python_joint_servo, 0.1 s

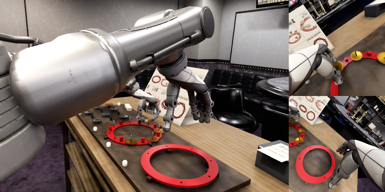R joints 60 89 -40 99 -91 69 -162, 602 -385 191, 0 0 -100, 98 17 0, 104, tips 9 -10 133, 25 112 135, 7 113 135, -11 113 131. L joints 85 41 -84 103 52 -64 89, 709 -4 46, -1 -14 -99, -100 9 0, 18, tips 16 -27 123, 18 -74 124, 7 -48 68, -11 -46 60. Torso joints 583. Camera 283 -794 376, 44 87 -24, 89 -45 3
right.servo_j([1.039, 1.552, -0.695, 1.723, -1.588, 1.203, -2.836])
right.gripper.move(0.104)
right.move_thumb(0.009, -0.010, 0.133)
right.move_index(0.025, 0.112, 0.135)
right.move_middle(0.007, 0.113, 0.135)
right.move_ring(-0.011, 0.113, 0.131)
left.servo_j([1.485, 0.710, -1.474, 1.796, 0.904, -1.115, 1.557])
left.gripper.move(0.018)
left.move_thumb(0.016, -0.027, 0.123)
left.move_index(0.018, -0.074, 0.124)
left.move_middle(0.007, -0.048, 0.068)
left.move_ring(-0.011, -0.046, 0.060)
torso.move(0.583)

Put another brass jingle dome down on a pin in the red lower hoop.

right.servo_j([1.041, 1.552, -0.694, 1.722, -1.587, 1.206, -2.836])
left.servo_j([1.493, 0.712, -1.497, 1.795, 0.901, -1.099, 1.571])
left.gripper.move(0.003)
left.move_thumb(0.017, -0.033, 0.121)
left.move_index(0.018, -0.068, 0.122)
left.move_middle(0.007, -0.049, 0.068)
torso.move(0.582)
